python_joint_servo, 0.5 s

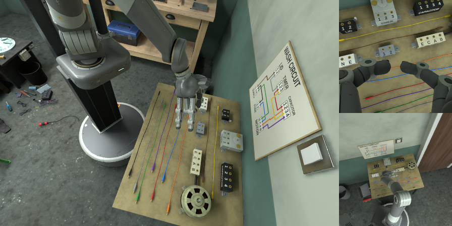R joints 25 25 57 130 94 -31 12, 565 211 196, 55 13 -83, 25 -97 2, 16, tips 0 -21 158, 30 124 158, 0 18 160, -30 124 158. Torso joints 775. Base. Camera 706 -200 760, -31 45 -84, 71 70 11
arm.servo_j([0.429, 0.434, 0.998, 2.278, 1.647, -0.537, 0.202])
arm.gripper.move(0.016)
arm.move_thumb(0.000, -0.021, 0.158)
arm.move_index(0.030, 0.124, 0.158)
arm.move_middle(0.000, 0.018, 0.160)
arm.move_ring(-0.030, 0.124, 0.158)
torso.move(0.775)
base.move(0.000, 0.000, 0.000)

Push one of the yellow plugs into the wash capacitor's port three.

arm.servo_j([0.421, 0.433, 1.040, 2.275, 1.680, -0.592, 0.184])
arm.move_thumb(0.000, -0.020, 0.157)
arm.move_index(0.030, 0.124, 0.156)
arm.move_ring(-0.030, 0.124, 0.156)
